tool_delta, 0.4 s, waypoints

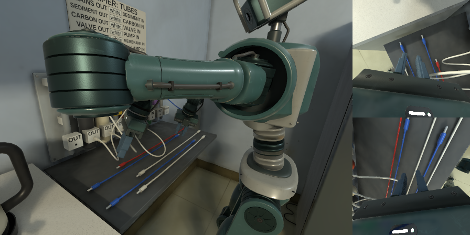R 34 332 792, -27 93 27, 96 28 1, 24. L -161 263 459, -38 91 -16, -40 0 92, 24. Base. Camera 427, 1 30 95, 100 -4 0

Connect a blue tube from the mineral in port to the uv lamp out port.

R571567555462520538500 L479482611522500453500
